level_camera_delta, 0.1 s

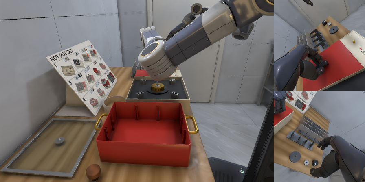R 248 208 1117, 0 100 0, -98 0 20, 69, tips 15 5 124, 24 88 126, 6 88 125, -10 40 65, -21 39 59. L 75 299 885, 0 100 2, -11 2 -99, 8, tips 14 -36 124, 24 -59 125, 5 -59 125, -10 -43 56, -22 -42 51. Base. Camera 399, -2 43 90, 100 5 0

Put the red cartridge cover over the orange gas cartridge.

R500500500500500500500t500500500i500500500r500500500l499500499 L500500500500500500492t502481493i498510496m500509496r500500500l501501500 B500500500
